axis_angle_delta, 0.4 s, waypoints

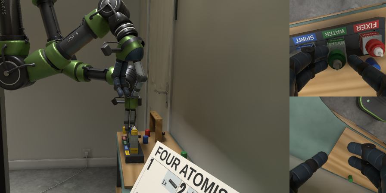R 421 -340 1139, 0 0 -100, -57 82 0, 28, tips 0 -23 145, 12 22 146, -12 22 147. L 470 23 926, 1 -1 -100, 30 95 0, 27, tips 0 23 146, 12 -21 147, -12 -21 147. Base. Camera 346 -1087 1251, 16 97 -16, 99 -15 3

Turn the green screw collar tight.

right position: 0.0 0.0 0.0; rotation: -0.24 0.97 0.01 0.1; gripper: 2.8; thumb: 0.0 0.0 0.0; index: 0.0 0.0 0.0; middle: 0.0 0.0 0.0
left position: 0.0 0.0 0.1; rotation: 0.01 0.02 1.00 24.1; gripper: 2.7; thumb: 0.0 0.0 0.0; index: 0.0 0.0 0.0; middle: 0.0 0.0 0.0
base: 0.0 0.0 0.0
